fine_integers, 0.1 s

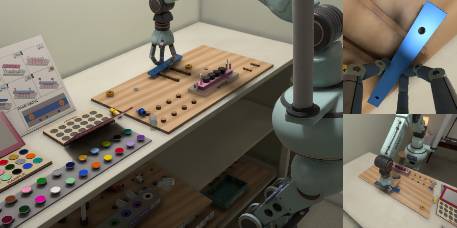R 601 -7 36, 1 0 -100, 99 15 1, 20, tips 0 -27 147, 7 12 141, -6 12 140. Base. Camera -527 1275 779, 56 -66 -50, -77 -64 -1
60065,-707,3613,20409,23789,89,2032,0,-2696,14680,714,1203,14066,-633,1196,14007,0,0,0

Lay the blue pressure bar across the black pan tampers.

60073,-725,3684,20411,23786,93,563,0,80,13359,-695,-381,12862,697,-398,12928,6,-6,-1
